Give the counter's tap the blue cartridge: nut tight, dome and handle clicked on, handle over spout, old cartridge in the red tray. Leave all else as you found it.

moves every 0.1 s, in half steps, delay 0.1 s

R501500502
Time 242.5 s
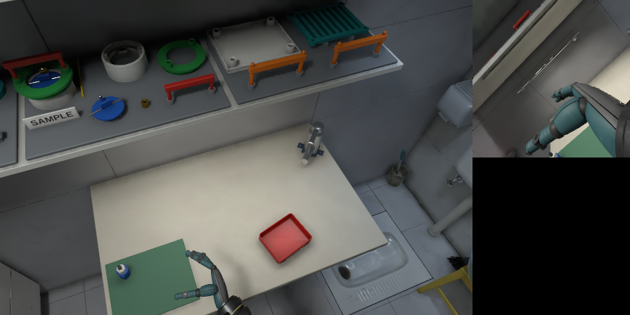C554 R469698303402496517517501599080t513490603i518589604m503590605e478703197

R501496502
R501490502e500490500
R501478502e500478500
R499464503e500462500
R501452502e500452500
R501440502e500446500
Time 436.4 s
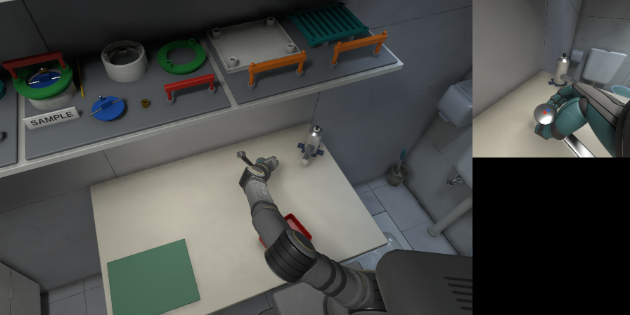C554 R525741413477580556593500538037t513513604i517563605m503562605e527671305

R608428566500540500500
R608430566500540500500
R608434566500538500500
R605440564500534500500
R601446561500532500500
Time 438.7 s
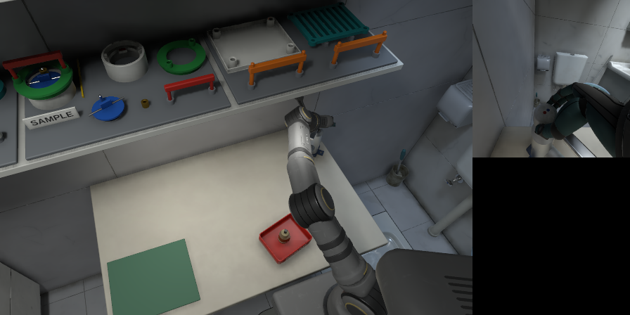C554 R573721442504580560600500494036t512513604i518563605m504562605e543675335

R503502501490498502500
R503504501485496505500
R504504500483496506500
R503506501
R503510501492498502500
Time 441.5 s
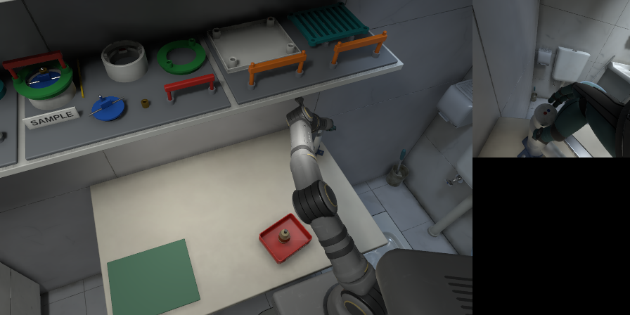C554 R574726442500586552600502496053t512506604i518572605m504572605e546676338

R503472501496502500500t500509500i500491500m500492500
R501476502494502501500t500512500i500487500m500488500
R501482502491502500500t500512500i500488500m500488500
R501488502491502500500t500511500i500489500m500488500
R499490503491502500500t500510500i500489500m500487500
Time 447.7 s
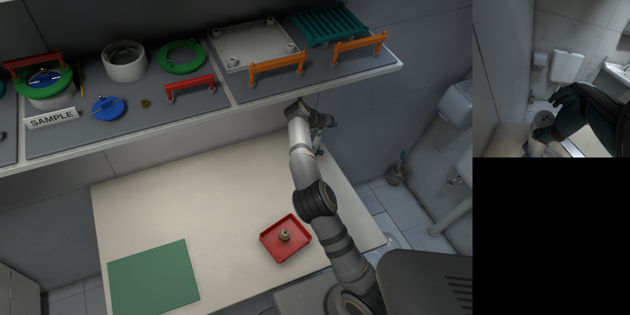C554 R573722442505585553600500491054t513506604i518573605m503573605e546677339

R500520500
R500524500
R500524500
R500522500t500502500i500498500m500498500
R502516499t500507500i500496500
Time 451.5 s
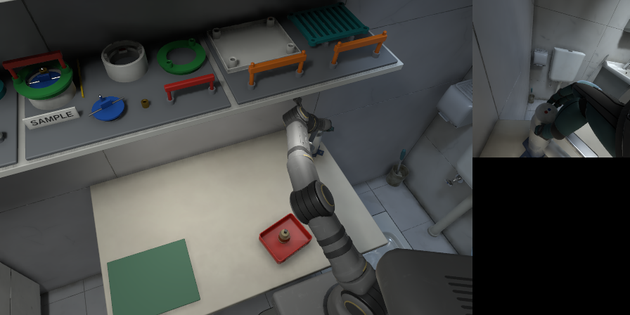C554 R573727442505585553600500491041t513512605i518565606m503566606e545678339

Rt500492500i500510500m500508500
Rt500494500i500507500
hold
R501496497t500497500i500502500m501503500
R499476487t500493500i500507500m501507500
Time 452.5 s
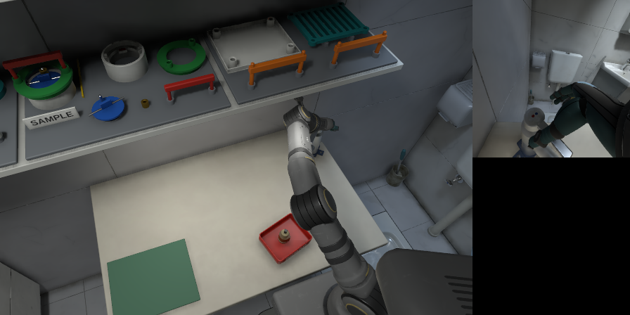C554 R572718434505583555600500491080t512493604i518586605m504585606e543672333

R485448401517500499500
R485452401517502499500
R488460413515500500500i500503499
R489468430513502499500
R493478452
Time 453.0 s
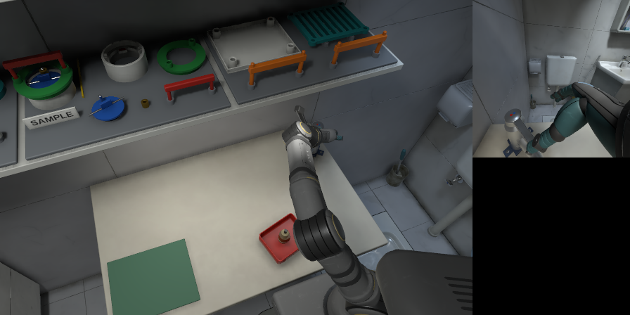C554 R569708417505576564600500491080t512490603i518587605m504590605e541660312

R495486471504502500500
R498492486502500499500
R499496494
hold
R502500499500500500500
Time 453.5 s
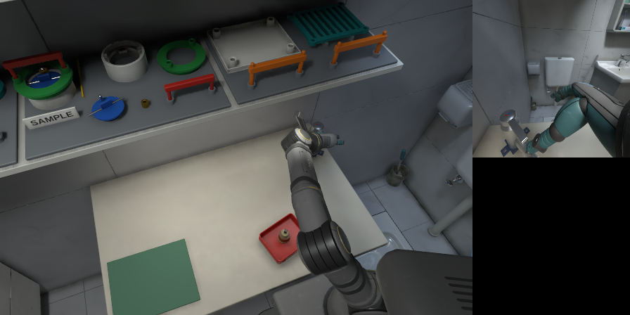C554 R568706411506574566600500491080t512490603i518588605m504590605e541657304

hold
hold
hold
hold
hold
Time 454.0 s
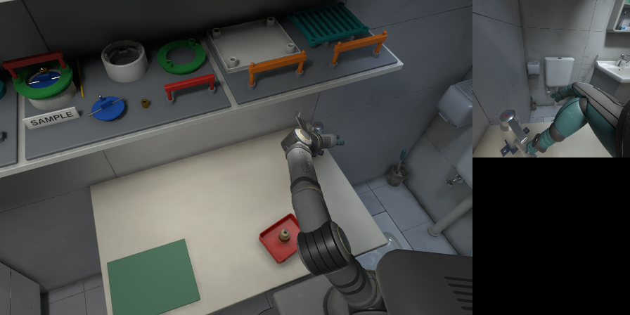C554 R568706411506574567600500491080t512490603i518588605m504590605e541657304

hold
hold
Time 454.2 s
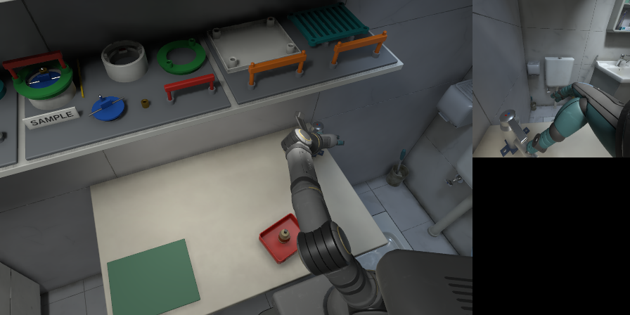C554 R568706411506574567600500491080t512490603i518588605m504590605e541657304

hold
hold
hold
hold
hold
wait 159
done
